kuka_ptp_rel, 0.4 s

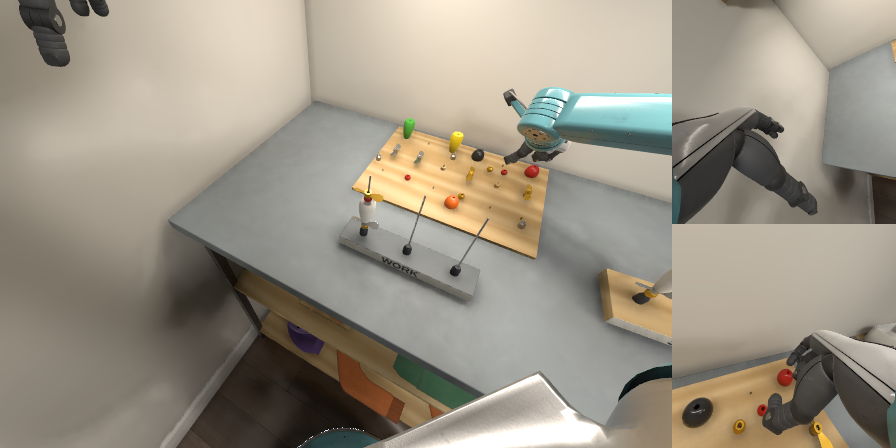R joints 107 71 -120 84 48 -71 135, 523 -622 900, 36 -9 -93, -16 -99 3, 33, tips 16 14 109, 16 80 110, 6 44 74. L joints 119 19 -63 93 70 -115 58, 500 92 1245, 3 14 -99, -100 6 -2, 96, tips 15 12 123, 21 -106 124, 4 -106 125. Torso joints 273. Base. Head -19 50. Camera 154 -25 1323, 60 -21 -77, -33 -95 0

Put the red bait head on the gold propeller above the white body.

R: PTP_REL {A1 -1.41, A2 -0.14, A3 -0.09, A4 -1.83, A5 0.13, A6 2.01, A7 -0.20}
